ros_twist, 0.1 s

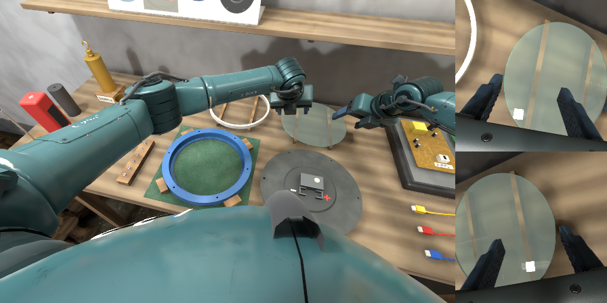R 635 -234 71, 46 23 -86, 0 -96 -26, 70. L 635 -65 75, 47 -24 -85, -1 -96 26, 70. Base. Head 14 53. Camera 101 18 517, 58 15 -80, 24 -97 0

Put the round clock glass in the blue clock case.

right_twist: {linear: {x: 0.071, y: -0.001, z: -0.079}, angular: {x: 0.00, y: 0.00, z: 0.00}}
right_gripper: {position: 0.070}
left_twist: {linear: {x: 0.076, y: 0.005, z: -0.079}, angular: {x: 0.00, y: 0.00, z: 0.00}}
left_gripper: {position: 0.070}
cmd_vel: {linear: {x: 0.000, y: 0.000}, angular: {z: 0.00}}
head: {pan: 0.00, tilt: 0.00}
